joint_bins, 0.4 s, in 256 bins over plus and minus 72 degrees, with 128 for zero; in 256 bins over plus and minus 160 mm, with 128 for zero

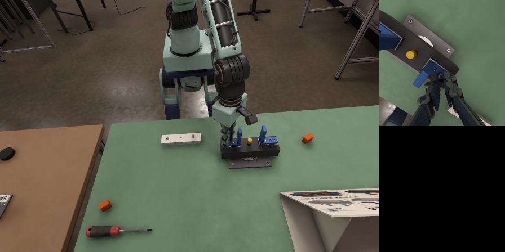R joints -15 32 2 105 -1 43 -35, 495 138 103, 1 0 -100, 79 -61 0, 9. Torso joints 405. Base. Camera 925 68 705, -63 -8 -77, 0 99 -10

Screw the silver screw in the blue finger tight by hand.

141 129 144 127 116 130 77 45 128 128 128 128
